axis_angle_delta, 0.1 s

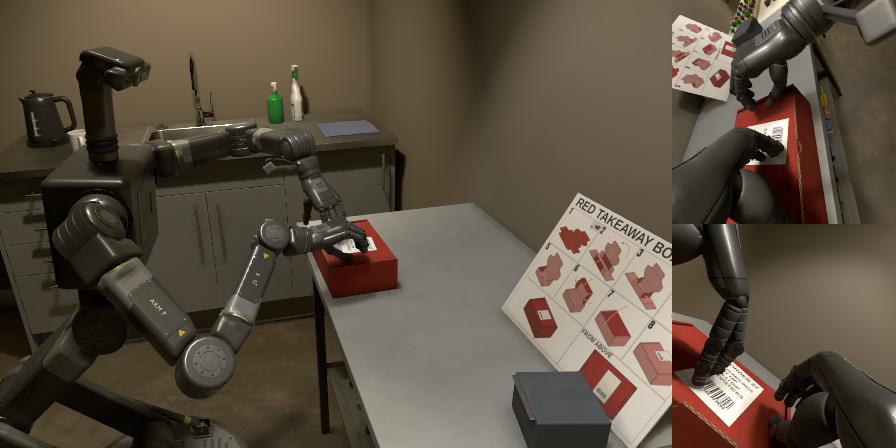R 557 -59 954, 62 20 -76, 72 23 65, 17, tips 15 31 124, 21 63 125, 4 64 126, -13 63 121, -28 66 109. L 490 78 952, -1 13 -99, -50 86 12, 96, tips 15 12 123, 21 -104 125, 6 -104 126, -13 -106 121, -28 -104 102. Base. Camera 382 -1201 1530, 11 91 -40, 99 -13 -3

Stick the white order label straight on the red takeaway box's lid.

right position: 0.0 0.0 -0.9; rotation: -0.47 0.87 -0.15 0.7; gripper: 3.9; thumb: -0.3 -2.3 0.2; middle: 0.0 0.0 0.0; ring: 0.0 0.0 0.0
left position: 1.8 0.5 -0.3; rotation: 0.75 0.64 0.14 1.2; thumb: 0.0 0.0 0.0; index: 0.0 -0.3 -0.2; middle: -0.2 0.4 0.1; ring: 0.0 0.0 0.0; little: 0.0 0.0 0.0
base: 0.0 0.0 0.0
